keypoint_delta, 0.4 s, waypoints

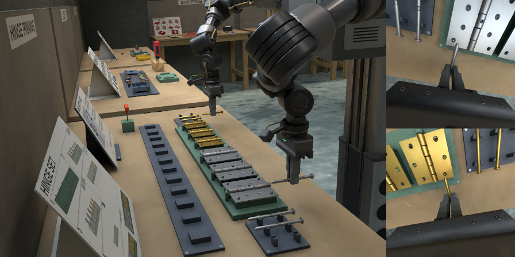R 55 452 1584, 0 100 0, -23 0 97, 5. L 229 453 933, -1 100 0, -23 -1 97, 7. Base. Camera 514, -2 31 95, 100 6 0

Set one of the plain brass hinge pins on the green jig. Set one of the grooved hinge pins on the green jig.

R518523476500500504502500493 L509521538503500493500500506 B500500500
